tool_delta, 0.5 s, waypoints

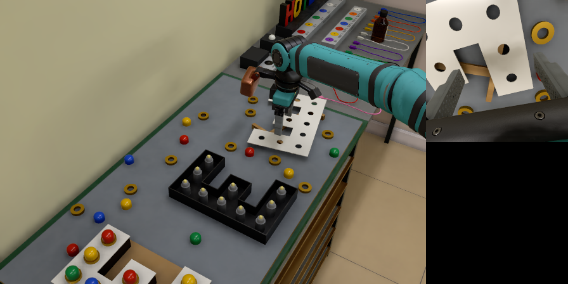R 193 824 1031, 0 100 -1, -41 -1 -91, 87. Camera 927, -1 66 75, 100 2 0

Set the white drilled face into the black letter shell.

R499393550500500494500
